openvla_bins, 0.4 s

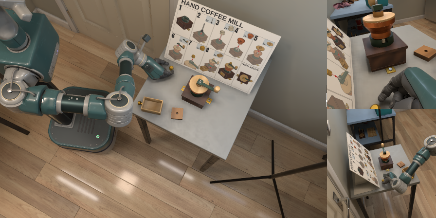R 25 -186 1374, 60 -12 79, 51 82 -26, 16, tips 15 25 124, 16 69 125, 7 44 74, -10 40 66, -22 39 60. Base. Camera 1283, -2 -29 -96

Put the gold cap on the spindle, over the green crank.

132 128 132 128 128 128 24 128 134 128 128 124 128 128 128 128 128 128 128 128 128 128 128 128 128
